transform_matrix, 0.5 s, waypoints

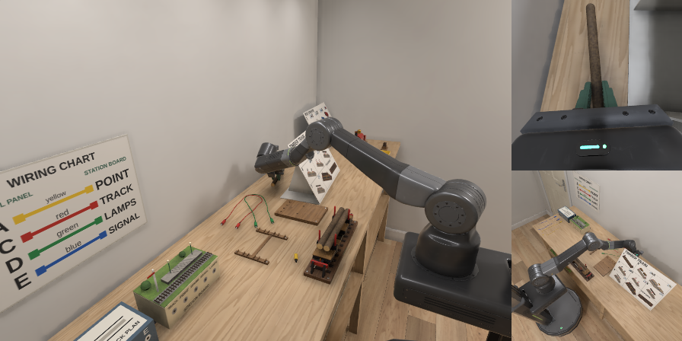R 792 -368 46, 12 -58 -81, -98 -21 0, 20. Base. Camera 149 850 651, 49 -79 -38, -86 -51 -6
matrix: 0.172 -0.978 0.122 0.792 -0.788 -0.211 -0.578 -0.368 0.591 0.003 -0.807 0.046; gripper: 0.020
base: 0.000 0.000 0.000

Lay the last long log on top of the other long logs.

matrix: 0.154 -0.982 0.110 0.751 -0.792 -0.190 -0.581 -0.181 0.591 0.002 -0.807 0.090; gripper: 0.000
